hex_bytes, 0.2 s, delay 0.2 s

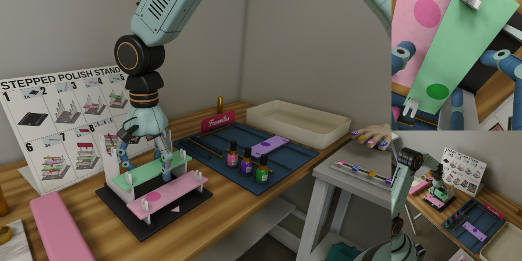R -106 306 500, 1 100 1, -69 0 72, 81, tips 0 -63 147, 35 21 147, -35 21 147. Base. Camera 393, 0 40 92, 100 -1 0

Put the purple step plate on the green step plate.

8028047AE8008008006EB800800800800800800800800800800800800
